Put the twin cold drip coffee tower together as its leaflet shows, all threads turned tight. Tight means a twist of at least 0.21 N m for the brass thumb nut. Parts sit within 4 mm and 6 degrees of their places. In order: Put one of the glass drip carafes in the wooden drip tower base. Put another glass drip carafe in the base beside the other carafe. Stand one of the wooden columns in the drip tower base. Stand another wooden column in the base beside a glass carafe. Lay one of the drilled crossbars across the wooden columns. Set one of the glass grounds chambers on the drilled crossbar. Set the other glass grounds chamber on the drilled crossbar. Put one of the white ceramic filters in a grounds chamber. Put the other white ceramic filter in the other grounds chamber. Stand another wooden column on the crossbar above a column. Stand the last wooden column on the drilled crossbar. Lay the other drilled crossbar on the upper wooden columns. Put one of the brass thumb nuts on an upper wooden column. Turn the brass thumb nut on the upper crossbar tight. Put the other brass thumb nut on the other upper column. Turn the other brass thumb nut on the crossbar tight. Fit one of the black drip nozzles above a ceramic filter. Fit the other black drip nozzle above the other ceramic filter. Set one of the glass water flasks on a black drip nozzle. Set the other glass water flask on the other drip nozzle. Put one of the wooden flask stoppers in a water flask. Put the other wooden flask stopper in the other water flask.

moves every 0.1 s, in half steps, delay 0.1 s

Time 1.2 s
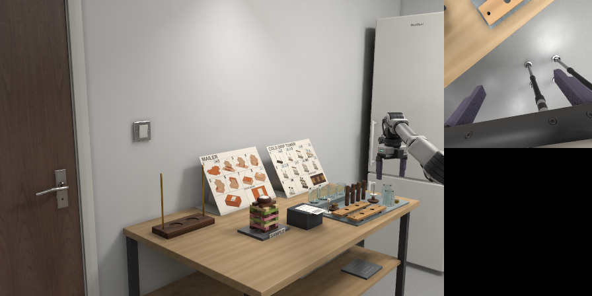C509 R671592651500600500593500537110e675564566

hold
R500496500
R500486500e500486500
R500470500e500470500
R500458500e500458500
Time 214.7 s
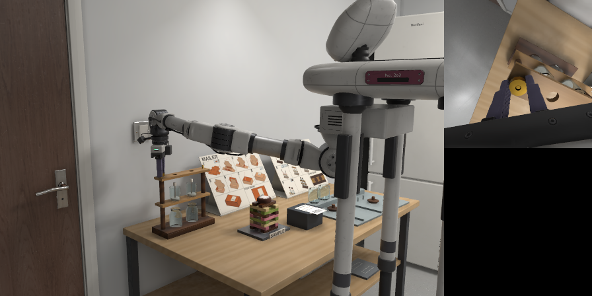C509 R438588650501600501522499598025e501541586

R504500500500568500500
R504500500
R504500500500504500500
hold
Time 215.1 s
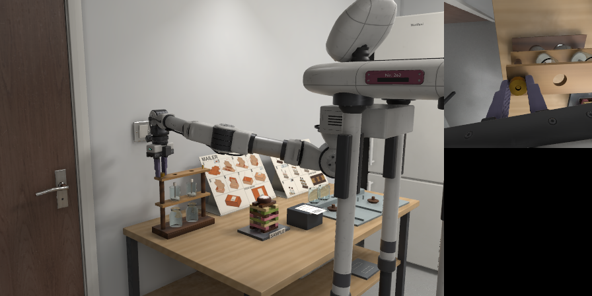C509 R438588650501600501559499581025e501541586

hold
R504500501500500500510
R504500501500500500509
hold
R503500499
R499500497500490500500
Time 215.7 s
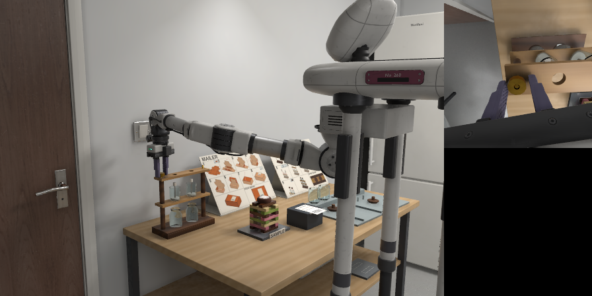C509 R438588651501600501559499581034e501541586

R498502499500452500500
R500500500500412500500
R500500500501392498500
R500500500501388498500
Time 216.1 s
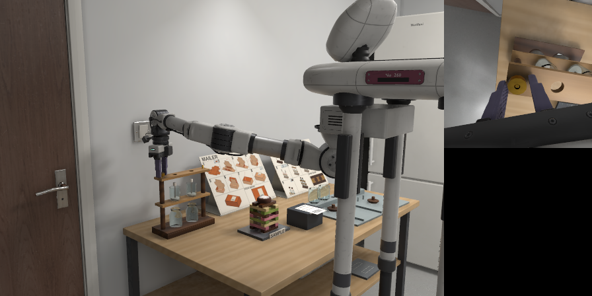C509 R438588651500600501530499595034e501541586

R500500500501388498500
R500500500500388500500
R498500499500386500500
R500500500501386498500
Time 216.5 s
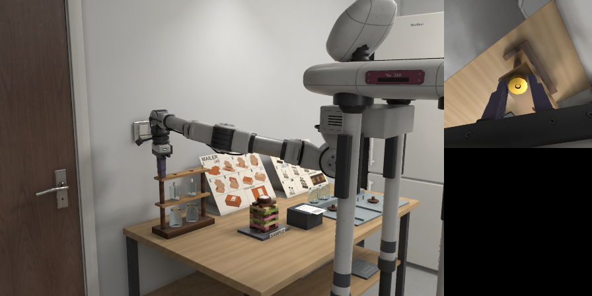C509 R438588651501600501451499587034e501540586

R500500500501386498500
R500500500501388498500
R500500500500388500500
R500500500500388500500
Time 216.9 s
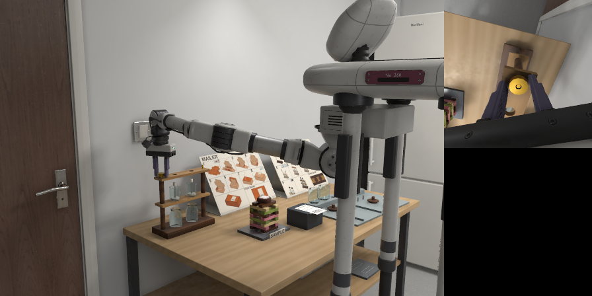C509 R438588651501600501403501523034e501540586

R500500500501386498500
R500500500501386498500
R500500500501388498500
R500500500500388500500
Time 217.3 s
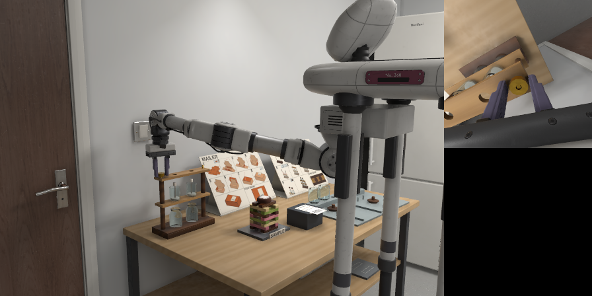C509 R438588651501600501417501444034e501539586

R500500500500386500500
R500500500501386498500
R500500500501388498500
R500500500500388500500
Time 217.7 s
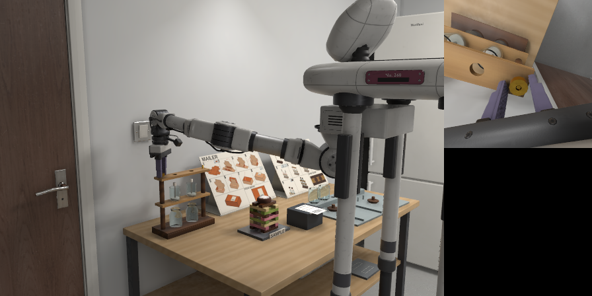C509 R438588651501600501485501401034e501539586

R500500500500388500500
R500498500501386498500
R500500500501386498500
R500500500499388497500
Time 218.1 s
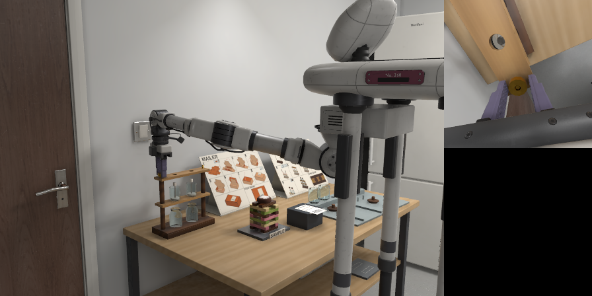C509 R438588651501600501562501421034e502538586

R501500498499388497500
R500500500500386500500
R502500501500386500500
R500500500500396500500
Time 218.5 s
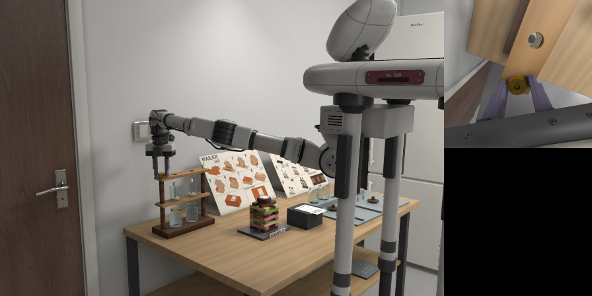C509 R438588651501600501600499492034e502537586

R500500500500434500500
R500500500500474500500
R500500500
R500500500501500498466
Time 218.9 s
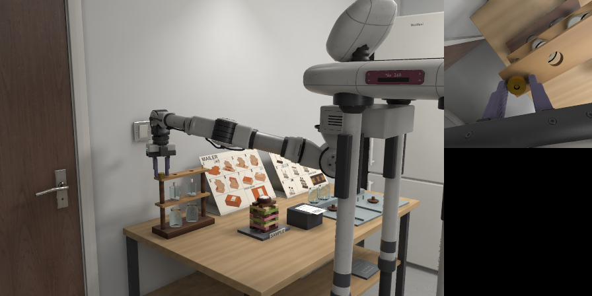C509 R438588651500600501591499541034e502536586

hold
hold
hold
hold
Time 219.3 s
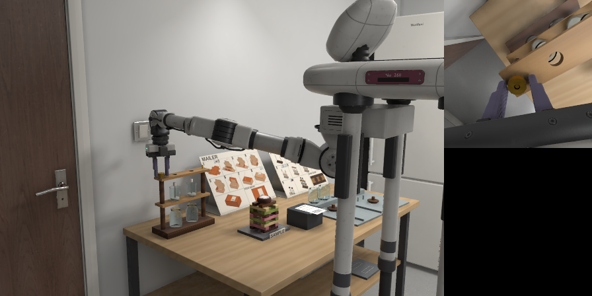C509 R438588651501600501591498541032e502536587

hold
hold
hold
R502500501500546500500
R502500501499592502500
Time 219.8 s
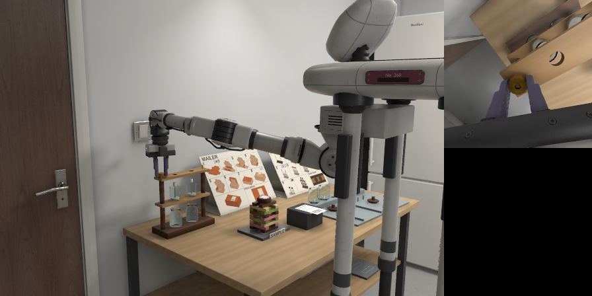C509 R438588650501600501592499539027e502536586

R502500501499612502500
R502500501500614500500
R504500501500616500500
R504500501500616500500
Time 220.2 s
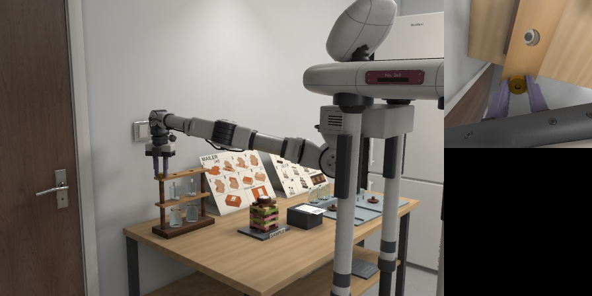C509 R438588650501600501592500461027e502537586

R504500501500614500500
R504500501500614500500
R504500501500616500500
R503500499499614502500
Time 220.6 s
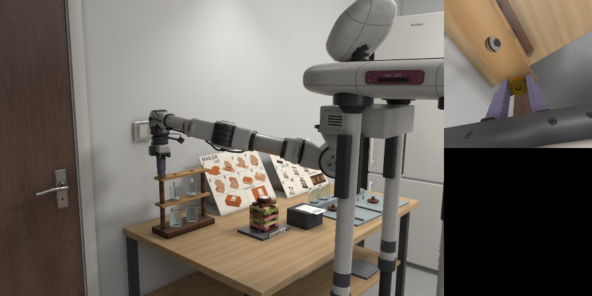C509 R438589651501600501534500406025e502538587

R500500500501614503500
R500500500500614500500
R500500500500614500500
R502500501500614500500
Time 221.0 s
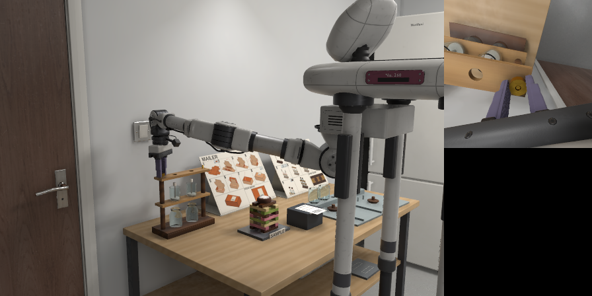C509 R438589650501600501454501411025e502539586

R502500501500612500500
R501500503502612501500
R501500503501614503500
R501500503501614503500
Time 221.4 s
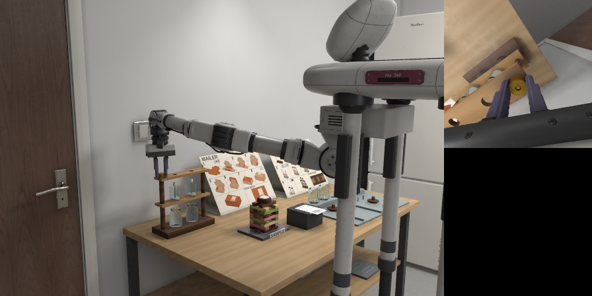C509 R438589650501600501404501473025e501540586

R501500503500614500500
R502500501500614500500
R504500501499614502500
R504500501499612502500
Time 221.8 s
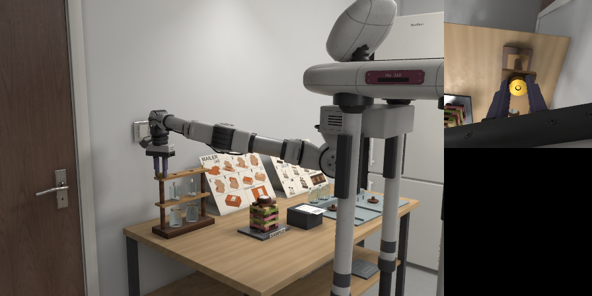C509 R438589650501600501415500553025e501540586

R504500501500612500500
R504500501500614500500
R504500501500614500500
R504500501500614500500
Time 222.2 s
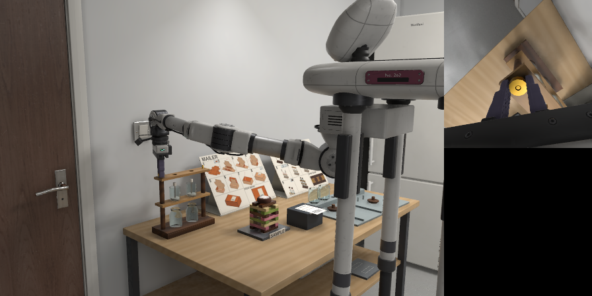C509 R438589650501600501481499598025e501541586

R504500501500614500500
R504500500500606500500
R504500500500568500500
R504500500500526500500
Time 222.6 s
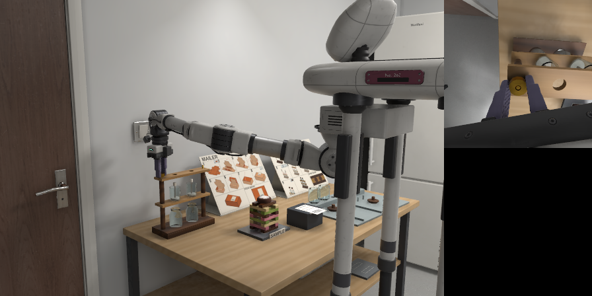C509 R438589650501600501554499584025e501541587

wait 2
R504500501500500500510
R502500501500500500509
hold
R504500500
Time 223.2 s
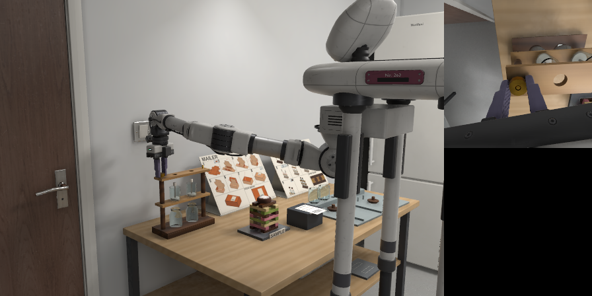C509 R438589651501600501559499581025e501541586

hold
hold
R498500499500474500500
R498500499500430500500
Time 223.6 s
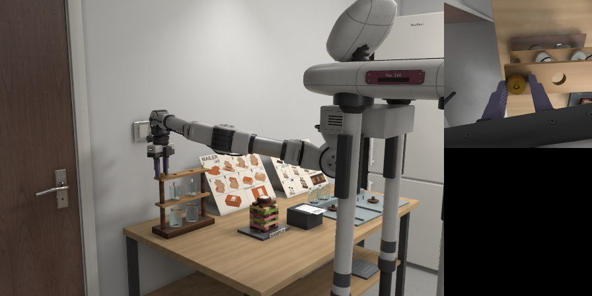C509 R438589651501600501559499581034e501541586

R500500500500400500500
R500500500501390498500
R500500500501388498500
R500500500500386500500
